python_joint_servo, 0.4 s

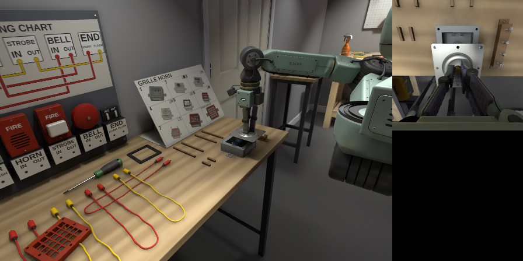R joints 76 104 -71 120 -68 98 37, 602 -84 101, 0 1 -100, 20 -98 -1, 13. Torso joints 614. Base. Camera 131 483 449, 73 -52 -44, -60 -80 -6
arm.servo_j([1.327, 1.812, -1.240, 2.100, -1.186, 1.718, 0.639])
arm.gripper.move(0.013)
torso.move(0.614)
base.move(0.000, 0.000, 0.000)

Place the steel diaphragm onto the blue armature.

arm.servo_j([1.310, 1.812, -1.253, 2.084, -1.196, 1.714, 0.637])
arm.gripper.move(0.000)
